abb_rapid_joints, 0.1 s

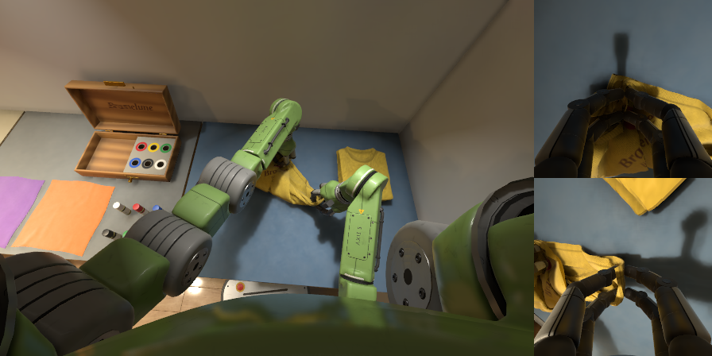R joints 16 -37 32 113 151 122 -87, 353 -215 60, 23 17 -96, -81 -51 -28, 1, tips 19 -9 146, 18 8 146, -18 8 146, -18 -10 146. L joints -33 39 18 25 30 -99 107, 557 -106 21, 0 0 -100, -72 -69 -1, 0, tips 19 9 145, 18 -6 143, -18 -6 144, -18 8 144. Torso joints 736. Base. Head -6 63. Camera 94 -7 783, 45 -4 -89, -10 -100 0
T_ROB_R: MoveAbsJ [15.7,-36.7,32.4,113.1,151.3,121.8,-86.8], vmax, fine, tool0;
T_ROB_R: g_MoveTo 1.3;
T_ROB_R: Set_thumb [18.7,-9.4,146.0];
T_ROB_R: Set_index [18.4,8.0,145.9];
T_ROB_R: Set_middle [-18.4,7.8,145.6];
T_ROB_R: Set_ring [-18.4,-10.1,146.2];
T_ROB_L: MoveAbsJ [-32.6,39.3,17.5,25.5,29.9,-98.7,106.5], vmax, fine, tool0;
T_ROB_L: g_MoveTo 0.0;
T_ROB_L: Set_thumb [18.8,9.1,144.5];
T_ROB_L: Set_index [18.4,-6.0,143.1];
T_ROB_L: Set_middle [-18.4,-6.2,143.6];
T_ROB_L: Set_ring [-18.4,7.6,144.0];
Set_torso [736.1];
Set_base [0.0,0.0,0.0];
Set_head [-5.7,63.0];

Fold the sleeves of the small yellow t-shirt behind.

T_ROB_R: MoveAbsJ [15.7,-37.2,33.9,113.0,148.2,124.4,-88.1], vmax, fine, tool0;
T_ROB_R: g_MoveTo 0.0;
T_ROB_R: Set_thumb [18.7,-8.5,145.7];
T_ROB_R: Set_index [18.4,6.4,145.2];
T_ROB_R: Set_middle [-18.4,6.2,144.8];
T_ROB_R: Set_ring [-18.4,-8.1,145.2];
T_ROB_L: MoveAbsJ [-32.6,39.5,16.8,25.3,29.6,-97.9,106.1], vmax, fine, tool0;
T_ROB_L: g_MoveTo 0.4;
T_ROB_L: Set_thumb [18.6,-12.5,132.4];
T_ROB_L: Set_index [18.4,22.6,125.1];
T_ROB_L: Set_middle [-18.4,23.2,124.5];
T_ROB_L: Set_ring [-18.4,-22.4,125.0];
Set_base [0.1,0.0,0.0];
